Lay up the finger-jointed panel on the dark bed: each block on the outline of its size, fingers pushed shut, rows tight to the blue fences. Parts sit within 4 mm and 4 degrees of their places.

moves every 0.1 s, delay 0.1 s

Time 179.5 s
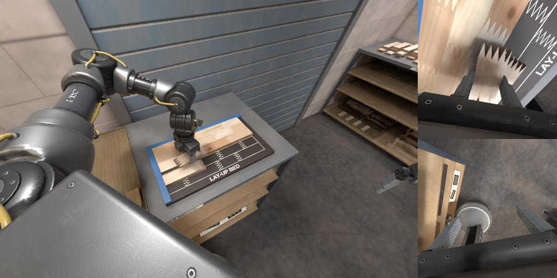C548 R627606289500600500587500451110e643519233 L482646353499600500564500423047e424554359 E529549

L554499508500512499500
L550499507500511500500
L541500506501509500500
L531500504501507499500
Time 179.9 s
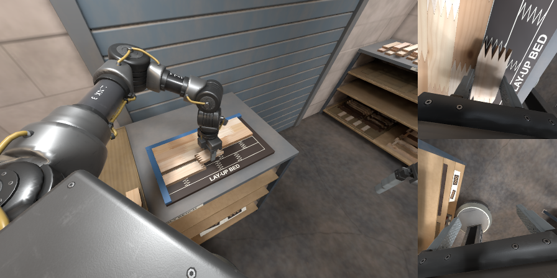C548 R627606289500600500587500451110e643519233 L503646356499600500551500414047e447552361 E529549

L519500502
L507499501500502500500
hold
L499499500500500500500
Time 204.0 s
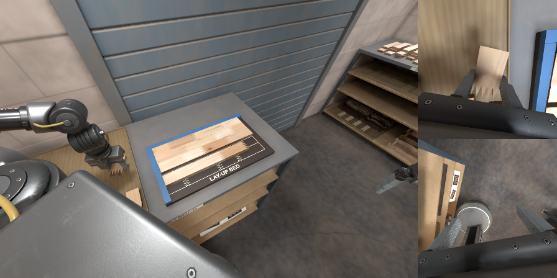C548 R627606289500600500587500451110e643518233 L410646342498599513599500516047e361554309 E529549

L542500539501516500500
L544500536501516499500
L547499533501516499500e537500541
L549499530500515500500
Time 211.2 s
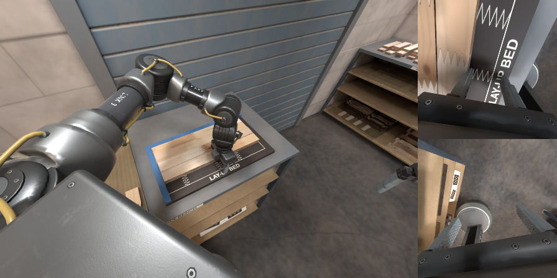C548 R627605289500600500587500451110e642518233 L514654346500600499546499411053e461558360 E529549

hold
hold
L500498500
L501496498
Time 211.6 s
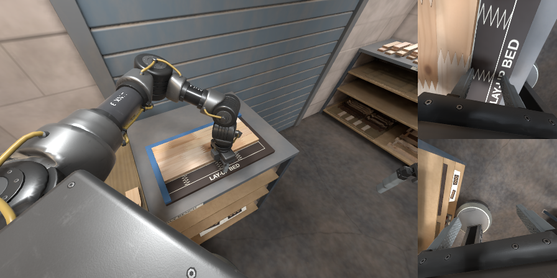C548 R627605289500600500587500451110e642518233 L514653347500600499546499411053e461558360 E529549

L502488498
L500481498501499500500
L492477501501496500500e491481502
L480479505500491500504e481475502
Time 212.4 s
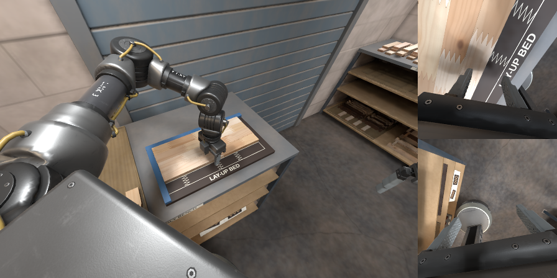C548 R627605289500600500587500451110e642518233 L503643349500600500561500421058e449548361 E529549

L458497513500481500500e455498497
L458497514500481501500e458497495
L458497513500481501500
L458499513500481500500
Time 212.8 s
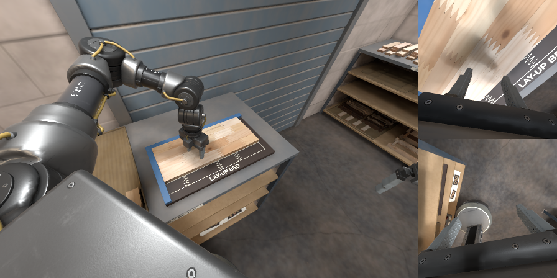C548 R627606289500600500587500451110e642517233 L484642356500600500582500443058e432547360 E529549

L462497513500483500500
L466498511500485500500
R500500500 L474498508500489500500
L482499505500492501500
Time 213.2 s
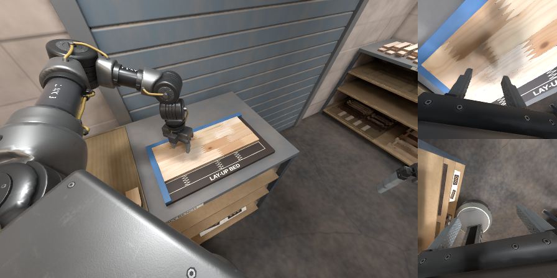C548 R627605289500600500587500451110e643518233 L469641360501600500593499464058e416548356 E529549

L491499503500496501500
hold
hold
L500500500
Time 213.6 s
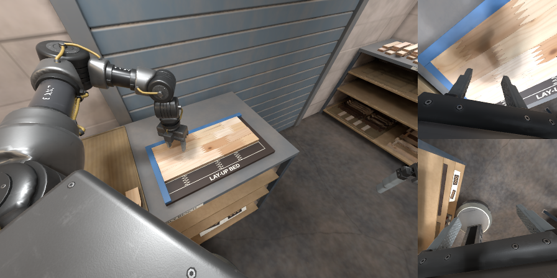C548 R627605289500600500587500451110e642518233 L466641362500600500595500468058e411548354 E529549

hold
R500499500
R500497500 L500501500
R500493500e500493500 Le502496501
R500489500e500489500 Le502493501
R500486500e500486500 Le503492501
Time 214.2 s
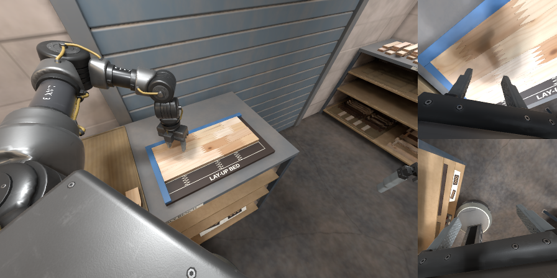C548 R627605289500600500587500451110e642517233 L466641362500600500595500468058e411548355 E529549

R500485499e500485500 Le503494501
R500482500e500481500 Le503492501
R500480500e500480500 Le503492501
R500479500e500480500 Le503492501
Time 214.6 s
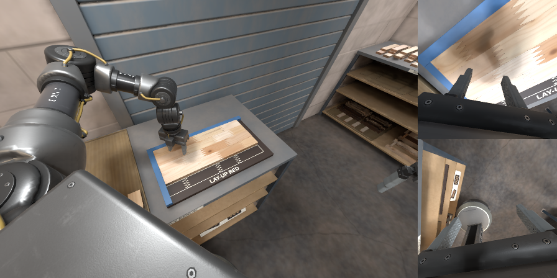C548 R627605289500600500587500451110e642517233 L466648362500600500595500468058e412551355 E529549

R500478500e500479500 Le503492501
R500478500e500478500 Le504491501
R500479499e500479500 Le504491501
R500481499e500480500 Le504491501
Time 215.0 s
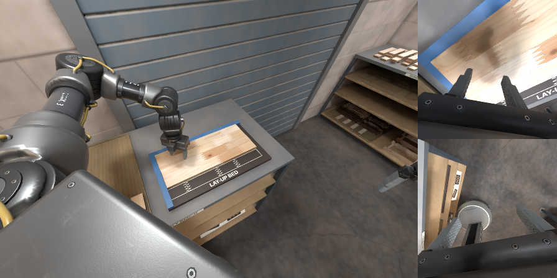C548 R627604289500600500587500451110e642517233 L466657362500600500595500468058e414556356 E529549

R500482500e501481501 Le504491500
R500484500e501483501 Le503492500
R500487500e500487501 L500499500e502494500
R500491500e500491500 Le501496500
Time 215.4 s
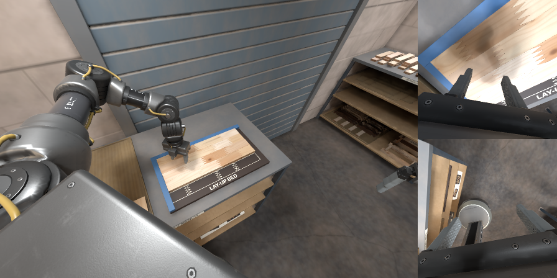C548 R627605289500600500587500451110e642518233 L466665362500600500595500468058e416561356 E529549

R500494500e500494500
R500496500
hold
hold
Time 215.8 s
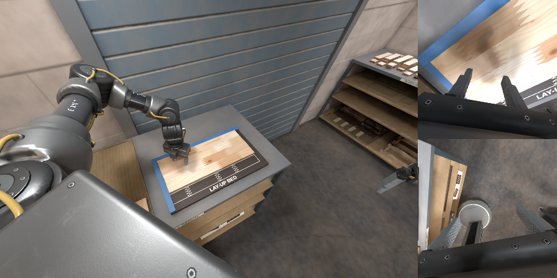C548 R627605289500600500587500451110e642518233 L466668362500600500595500468058e417563356 E529549

hold
L495499492500496500500
L488500483500492500500
L480501472500488500500
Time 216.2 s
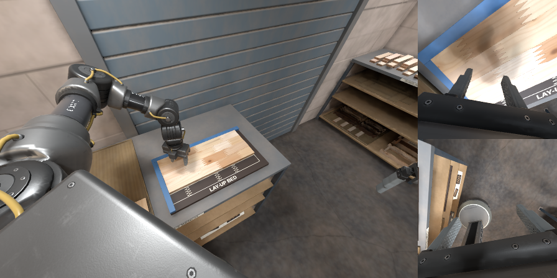C548 R627605289500600500587500451110e642518233 L464668360500600500596500472058e416563355 E529549

L475501465500485500500
L470501458500482500500
L468502455500481500500e467503484
L468502454500480500500e467502483
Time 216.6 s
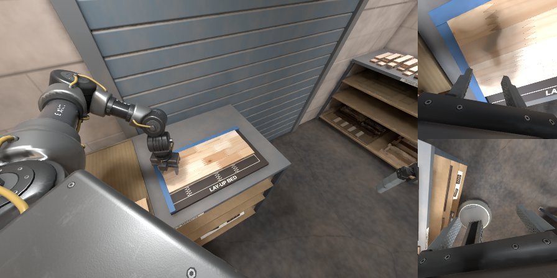C548 R627605289500600500587500451110e642518233 L454669345500600500600500493058e405565351 E529549

L468502454500480500500e467503481
R500500500 L467502453500480500500e467504478
L468502454500481500500e468504477
L470501457500482500500e472503477
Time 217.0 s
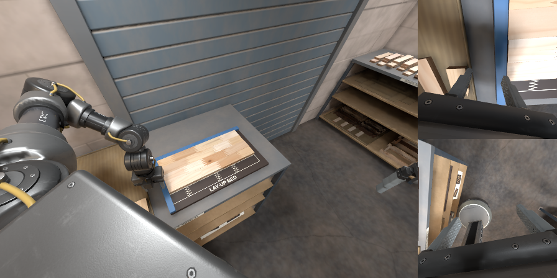C548 R627605289500600500587500451110e642518233 L440670326500600501598500521058e392566343 E529549

L473501462500484500500
L479501470499487500500
L486501479499491500500
L493501489
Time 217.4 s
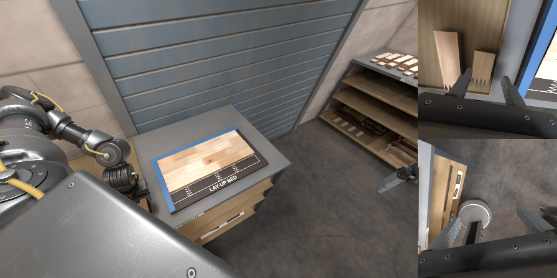C548 R627605289500600500587500451110e642518233 L431670313500600500592500540058e381567334 E529549

L497500496500499500500
hold
hold
hold
L500509500
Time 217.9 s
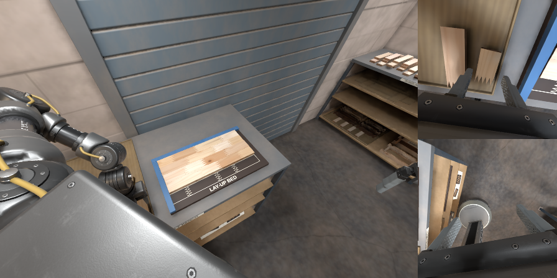C548 R627605289500600500587500451110e642518233 L429670310500600500590500544058e379567332 E529549

L500518501
L499524501
L500524501
L500521500
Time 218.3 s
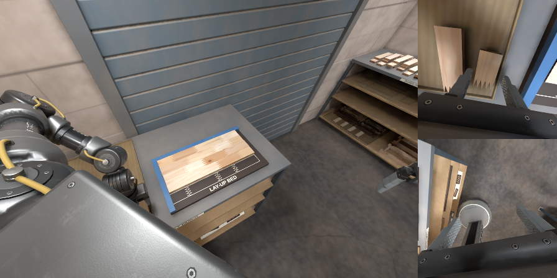C548 R627605289500600500587500451110e642518233 L429676311500600500590500543058e380570333 E529549

L500515499
L500508499
hold
hold
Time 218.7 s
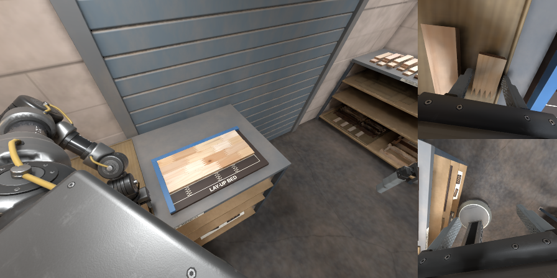C548 R627605289500600500587500451110e642518233 L429683311500600500590500543058e382574333 E529549

L500500500500500500475
hold
hold
L500499500
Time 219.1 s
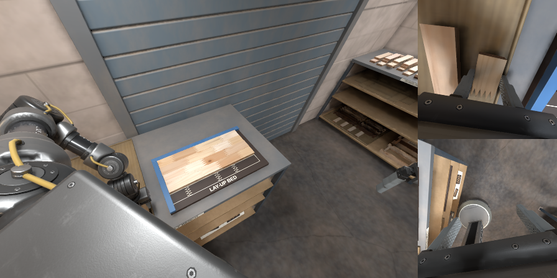C548 R627605289500600500587500451110e642518233 L429683311500600500590500543047e382574333 E529549

L500498500
L500489500
L500479500
L500470500
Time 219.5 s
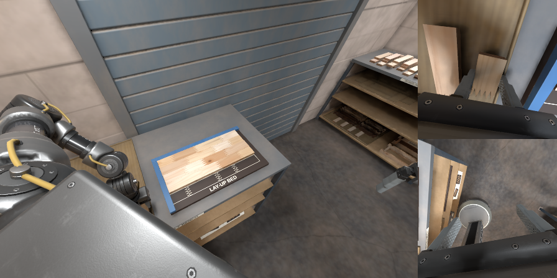C548 R627605289500600500587500451110e642518233 L429680311500600500590500543047e382573333 E529549

L500469500
L500479500
hold
hold
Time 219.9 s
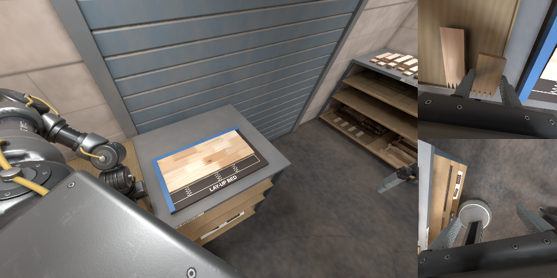C548 R627605289500600500587500451110e642518233 L429670311500600500590500543047e378567332 E529549

hold
hold
L503499500500497500500
L506499501500493500500
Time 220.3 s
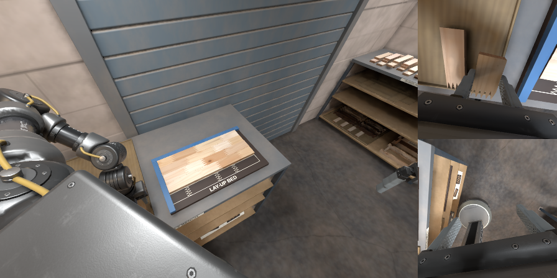C548 R627605289500600500587500451110e642518233 L429670311500600500590500544047e379567332 E529549

L511500503500488500500
L515500505500485500500
L517500506500482500500
L518500505500481500500
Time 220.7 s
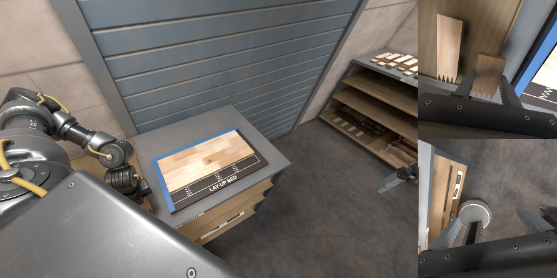C548 R627605289500600500587500451110e642518233 L433670312500600500583500556047e383569336 E529549

L519500505500481500500
L520499506500481500500e526503519
L519499506500480500500e526501518
L519500506500480500500
